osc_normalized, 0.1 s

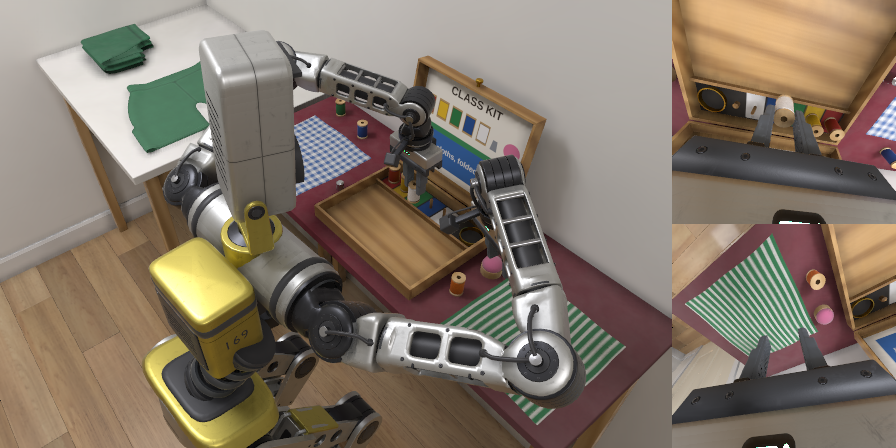R 363 -282 162, 19 -7 -98, 36 93 0, 40. L 461 10 97, 7 -1 -100, 7 100 0, 26. Base. Camera -286 -614 934, 45 55 -70, 75 -66 -3

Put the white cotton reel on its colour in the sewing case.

[0.000, 0.000, 0.000, 0.000, 0.000, 0.000, 0.27, 0.080, -0.103, -0.003, 0.000, 0.000, 0.000, 0.58, 0.000, 0.000, 0.000]
